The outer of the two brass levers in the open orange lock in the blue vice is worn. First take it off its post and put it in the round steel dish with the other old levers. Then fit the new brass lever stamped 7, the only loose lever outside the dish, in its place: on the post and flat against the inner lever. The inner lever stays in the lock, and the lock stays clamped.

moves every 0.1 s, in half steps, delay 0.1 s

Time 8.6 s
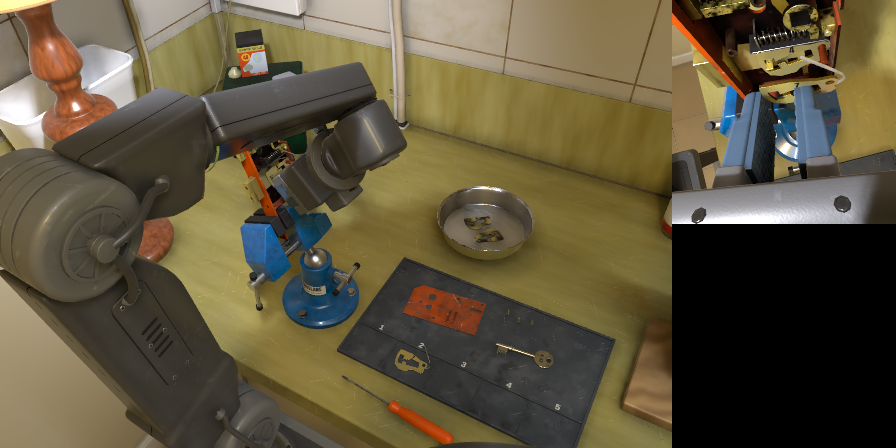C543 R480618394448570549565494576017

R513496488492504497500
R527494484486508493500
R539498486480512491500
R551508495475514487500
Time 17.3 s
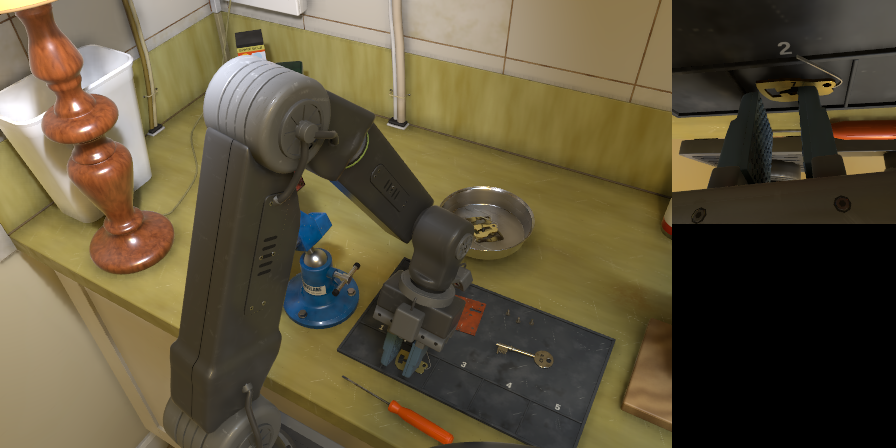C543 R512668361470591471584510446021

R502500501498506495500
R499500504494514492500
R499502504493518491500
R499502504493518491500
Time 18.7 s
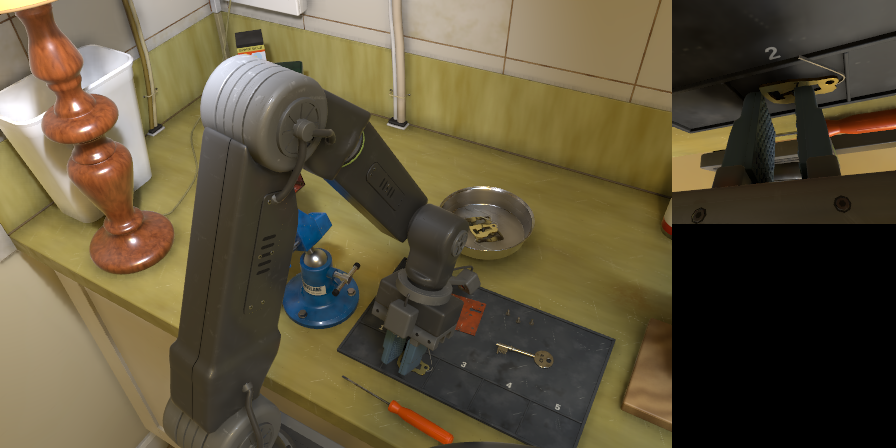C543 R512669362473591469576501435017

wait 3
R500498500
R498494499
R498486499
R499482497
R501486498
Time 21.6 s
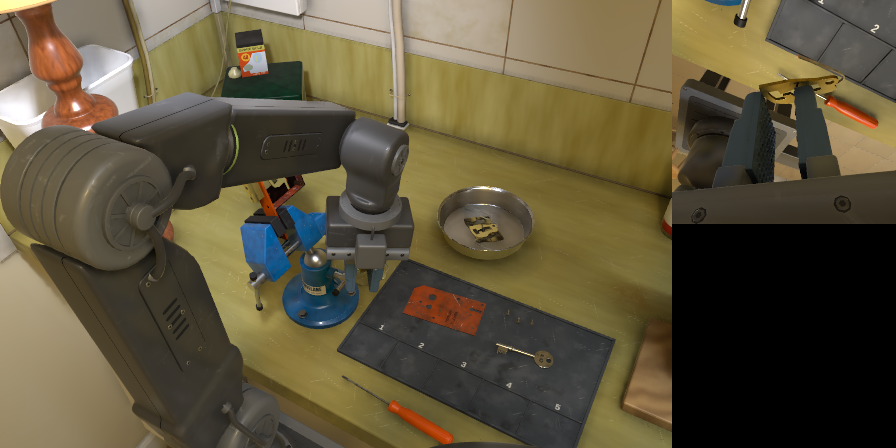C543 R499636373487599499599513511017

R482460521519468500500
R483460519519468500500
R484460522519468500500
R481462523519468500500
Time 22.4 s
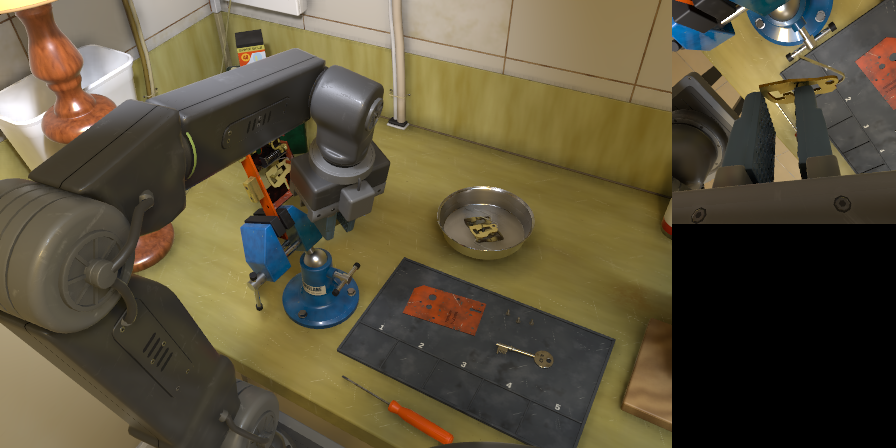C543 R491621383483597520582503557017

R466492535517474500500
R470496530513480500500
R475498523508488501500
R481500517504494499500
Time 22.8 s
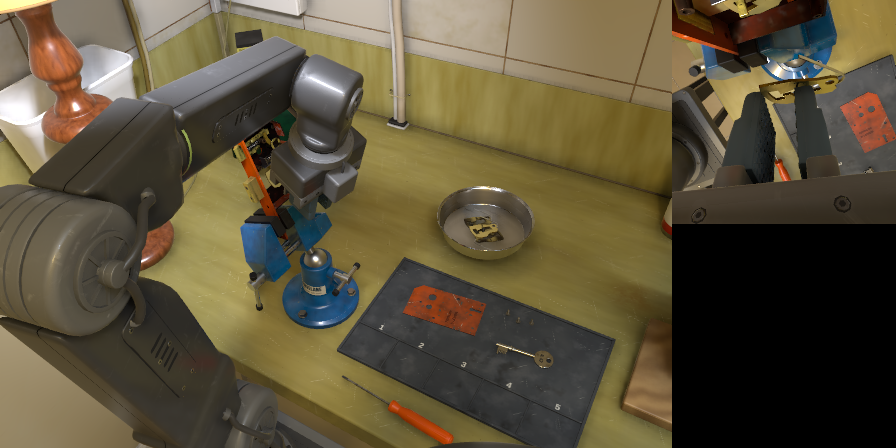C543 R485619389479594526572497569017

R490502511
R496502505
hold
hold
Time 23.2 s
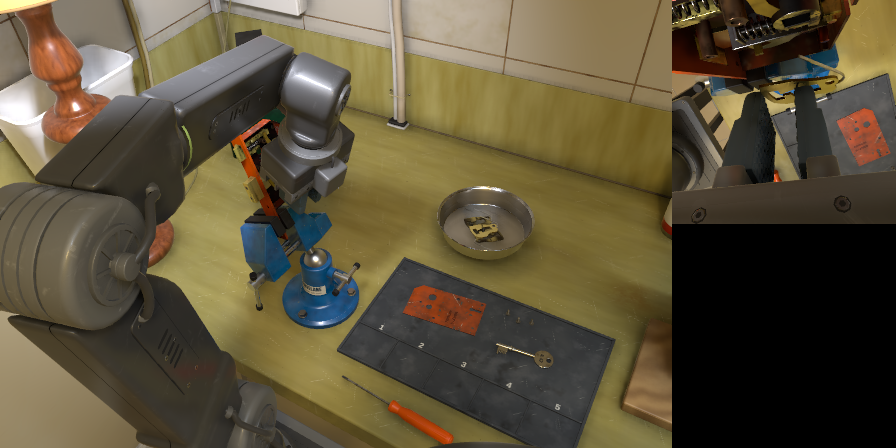C543 R482620391479594527570495571017

R497500501
R495500502
R494500506501500503500
R491500507
R491496507
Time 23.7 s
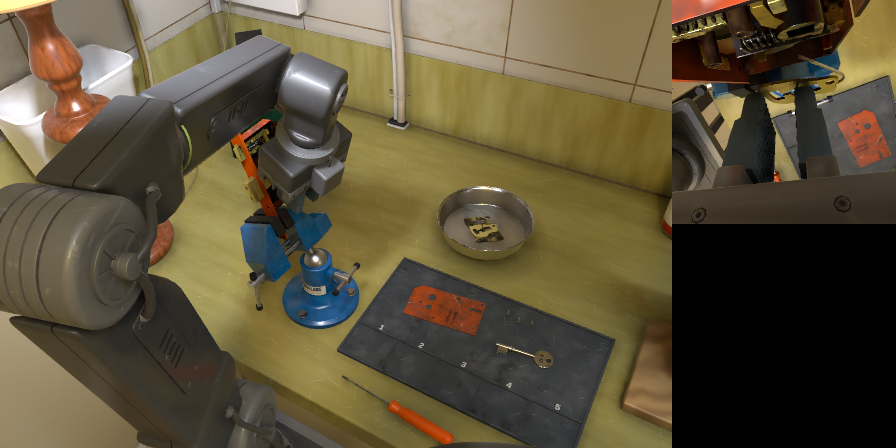C543 R481620392478594528570496571017

R492494506499500502500
R494492504
R494490506497502503500
R494490506
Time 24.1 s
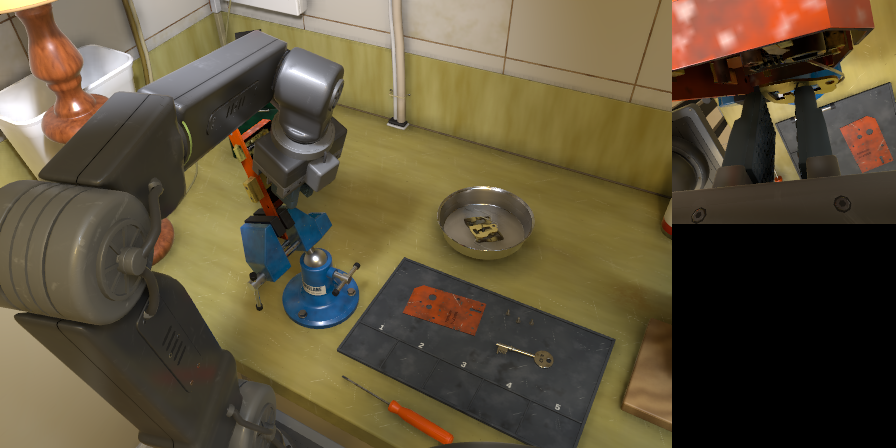C543 R480618393477593527570497571017

R492490504497502501500
R495492502499502502500
R497494503
R497498503502500505500
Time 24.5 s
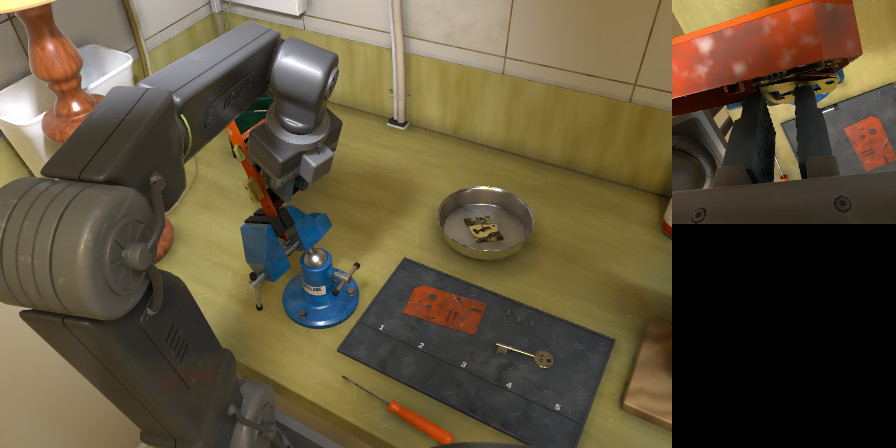C543 R478616394476594526571499570017

R497500503504498508500
R499502502507498509500
R499502502509498510500
R497504501510498512500
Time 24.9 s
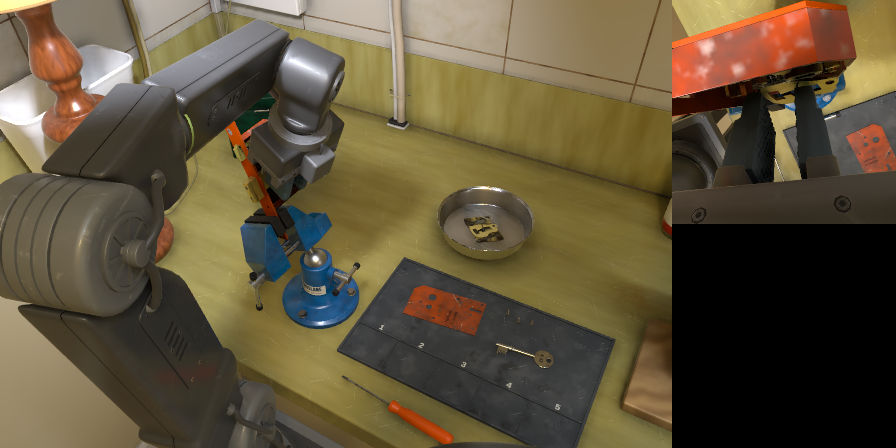C543 R478617395471591529571500571017

R497506501512500515500
R497506501515500518500
R497504503516498521500
R497504503515496522500
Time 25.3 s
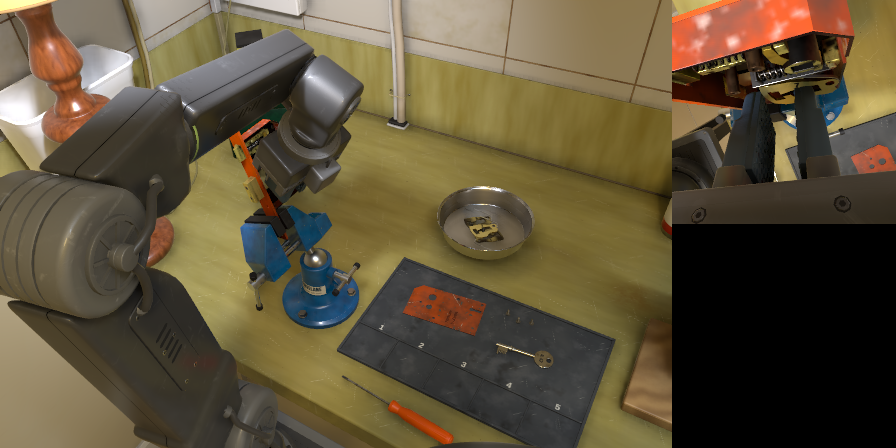C543 R477618395461584538570501571017

R497504503516494521500
R497502501510496512500
hold
R500500500
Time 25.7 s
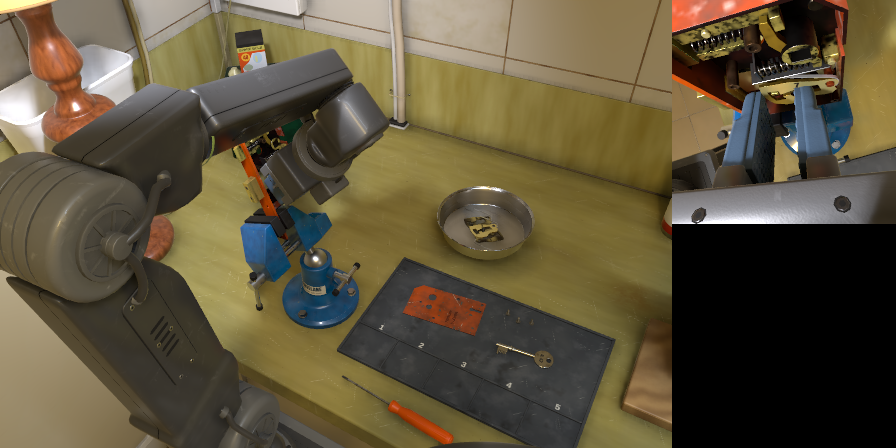C543 R477618396450575544568503573017

hold
hold
R497502501504500506500
R497502503509498510500
R496504505510496508500
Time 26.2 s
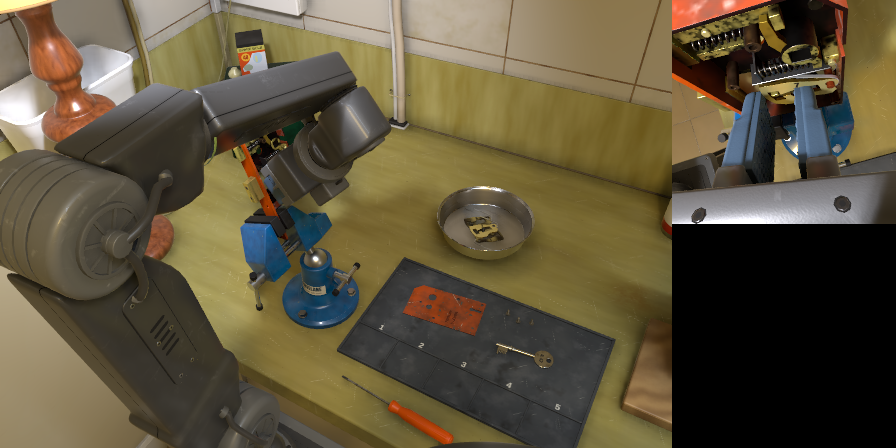C543 R477618396448573545568503574017

R496504505509496505500
R497502503506498502500
R497502501503500499510
R497500501501500498504
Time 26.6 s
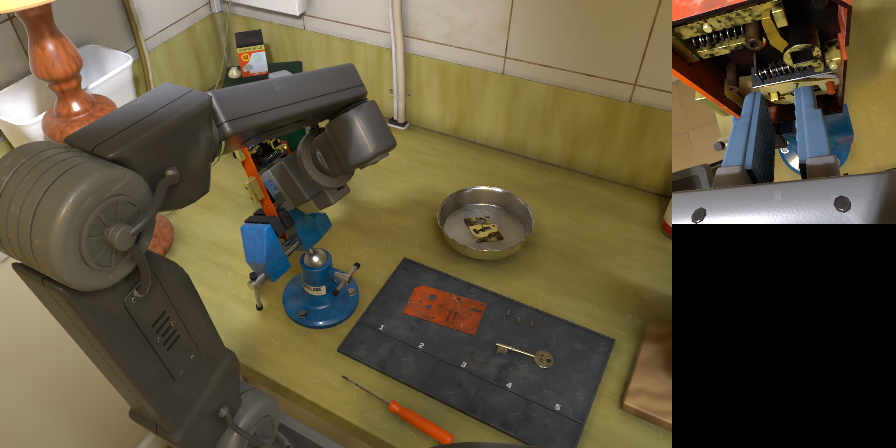C543 R476619397445569548566501575017

hold
hold
hold
R505498498504498495500
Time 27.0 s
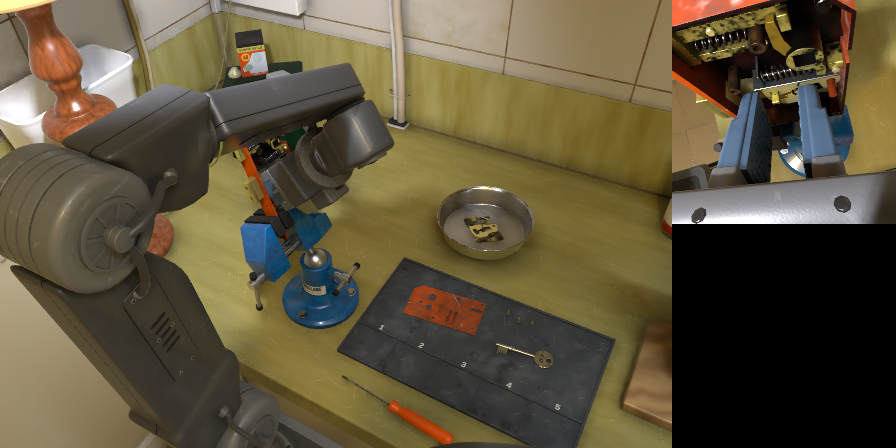C543 R476619397446569548566500575021

R510496497505496491500
R507496498
R502494501
R497496503
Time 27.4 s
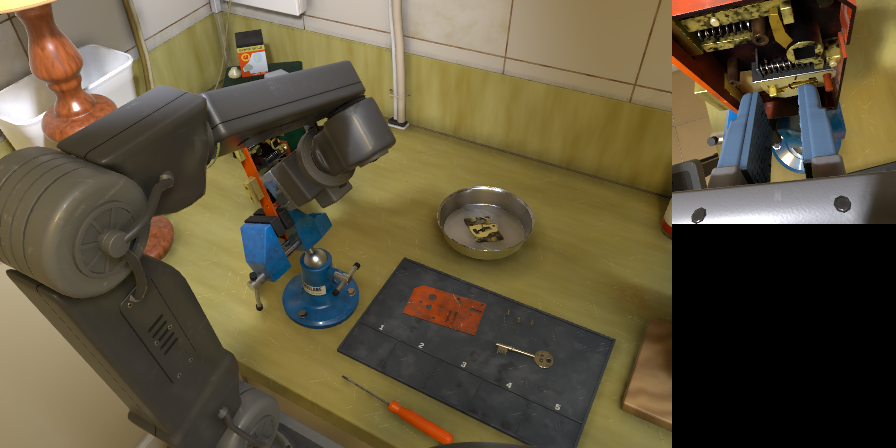C543 R477618397447570548565496576021

R495500502
R497502503
hold
R499500502
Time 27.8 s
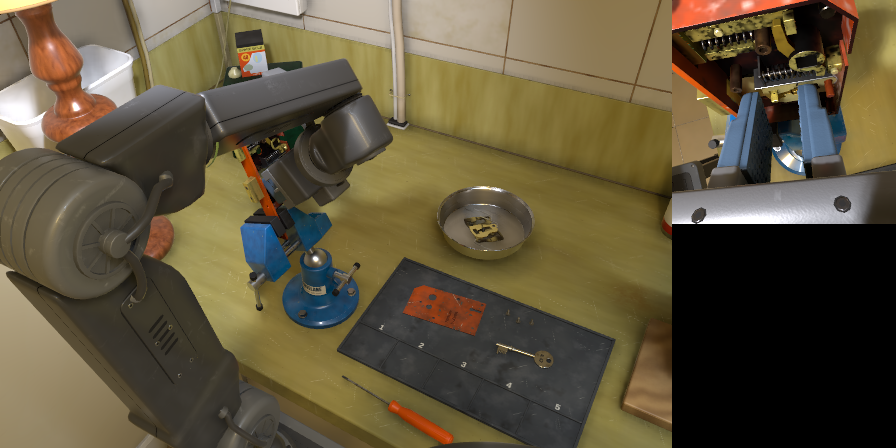C543 R476618397447570548565496576021

hold
hold
hold
R497500501
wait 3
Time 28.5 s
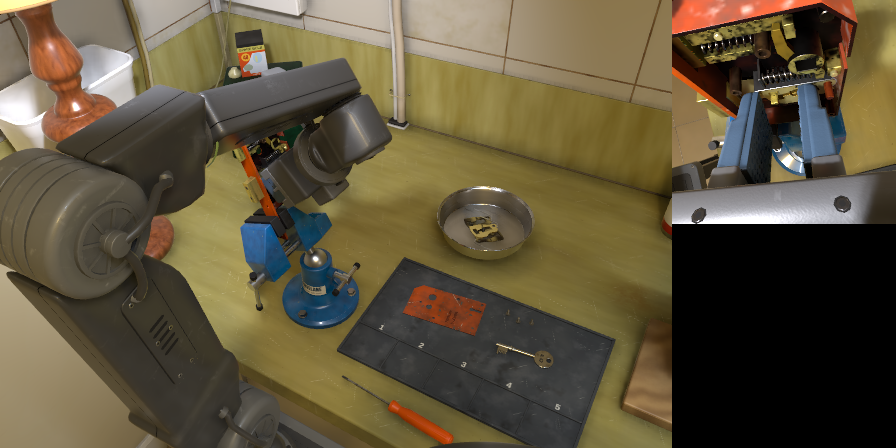C543 R476618397447570548565496576021

R500502500
hold
R503500499
R504498495
R509496493
R512494490
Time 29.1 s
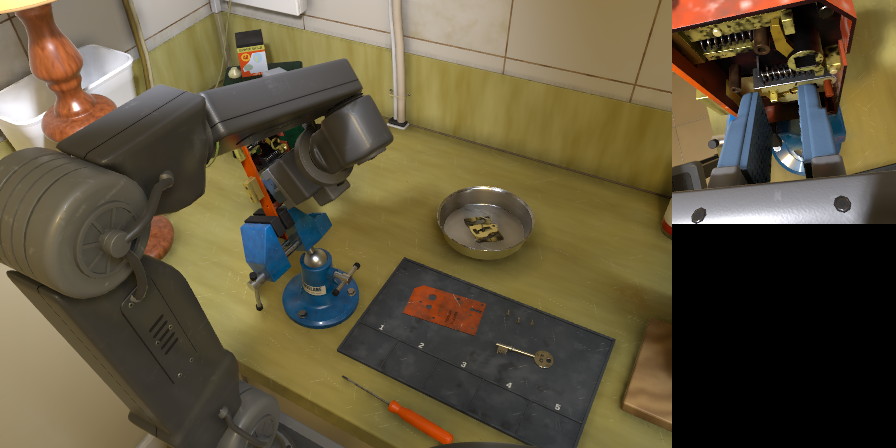C543 R477618397447570548565496576021

R524488481
R534484472501500498534
R542480466
R543478464
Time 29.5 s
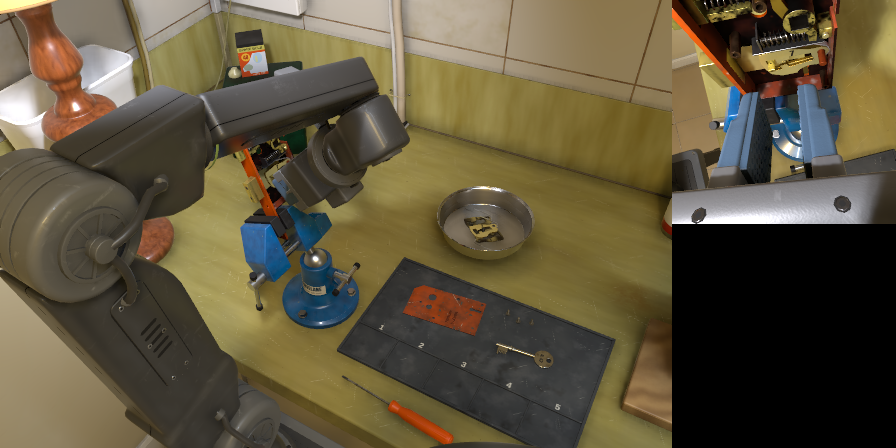C543 R482615392448570549565495576021

R534482472
R521488482
R512496491
hold
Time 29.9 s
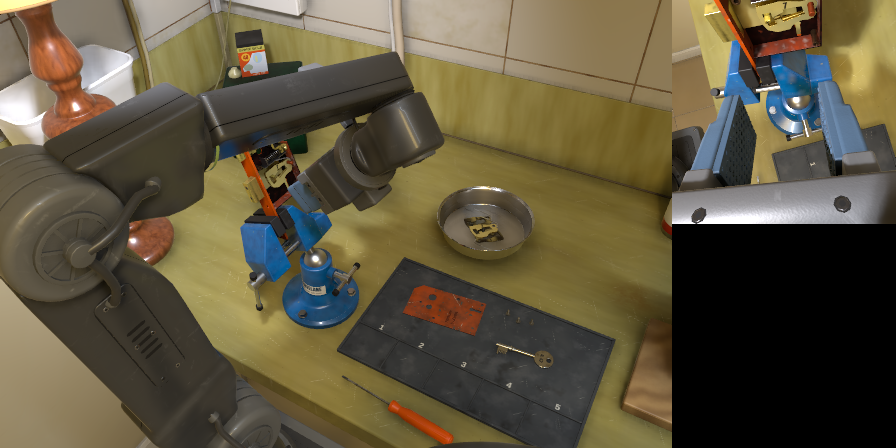C543 R489612387448570549565495576053

hold
hold
hold
hold
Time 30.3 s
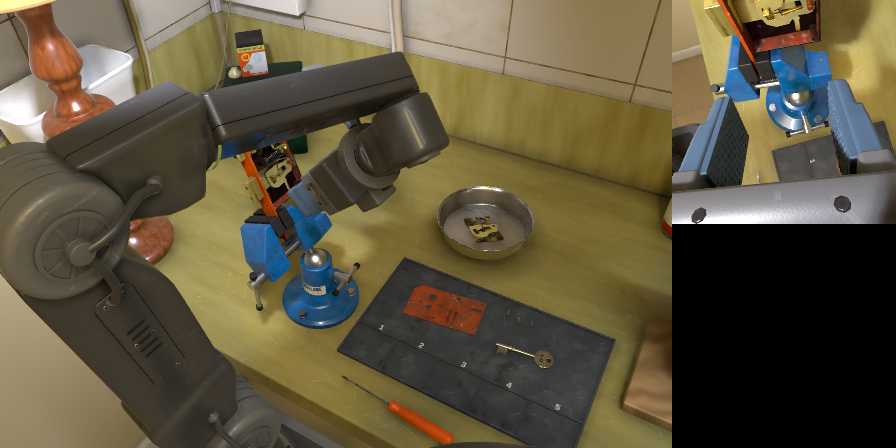C543 R489612387448570549565495576055

hold
hold
hold
hold
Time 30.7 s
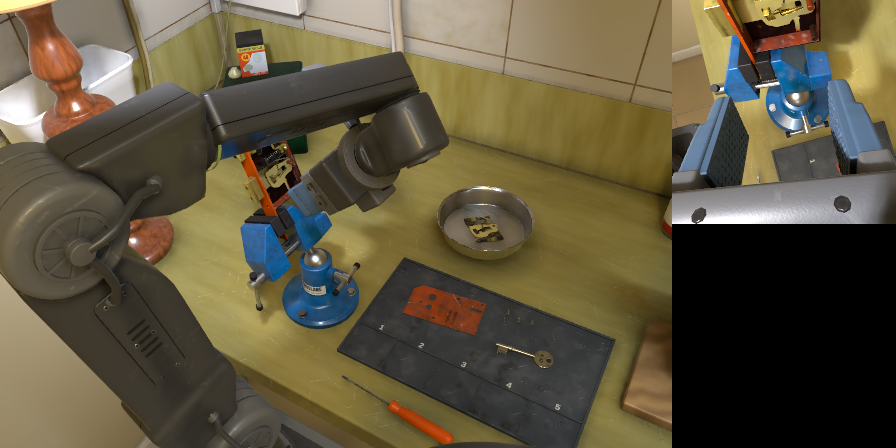C543 R489612387448570549565495576055

done
